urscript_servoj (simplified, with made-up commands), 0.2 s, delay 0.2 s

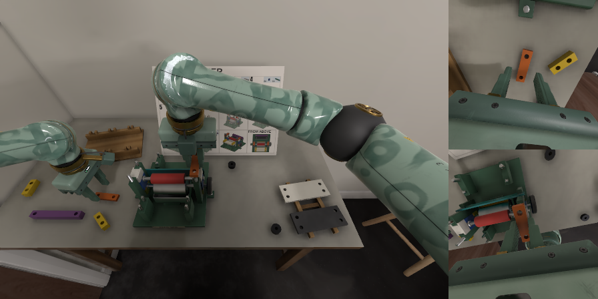R joints 88 -1 -76 85 123 -129 -50, 447 71 172, 0 0 -100, 0 -100 0, 19. L joints 92 69 -104 108 105 -84 150, 440 364 48, 0 0 -100, -99 11 0, 42. Torso joints 283. Base. Head 0 49. Camera 167 0 535, 66 0 -75, 0 -100 0
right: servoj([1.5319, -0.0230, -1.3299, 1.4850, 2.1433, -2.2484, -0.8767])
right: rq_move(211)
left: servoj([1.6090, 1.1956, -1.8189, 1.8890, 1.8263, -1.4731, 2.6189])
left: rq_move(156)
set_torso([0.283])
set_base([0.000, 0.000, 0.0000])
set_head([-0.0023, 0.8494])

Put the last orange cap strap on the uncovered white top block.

right: servoj([1.5082, -0.0233, -1.3328, 1.4830, 2.1127, -2.2385, -0.8892])
right: rq_move(255)
left: servoj([1.5524, 1.1694, -1.8257, 1.8548, 1.7684, -1.4074, 2.6012])
set_base([0.000, 0.000, 0.0002])
